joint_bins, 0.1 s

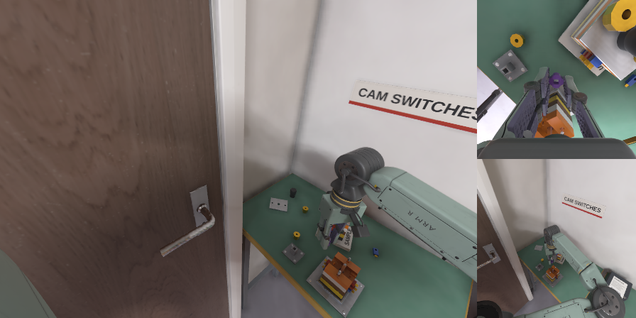R joints 57 96 -78 118 -79 97 -157, 646 19 69, 0 0 -100, 64 -77 0, 20. Torso joints 619. Base. Camera 231 48 548, 70 46 -55, 54 -84 0

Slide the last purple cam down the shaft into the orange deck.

132 133 133 130 135 129 153 33 128 128 128 128
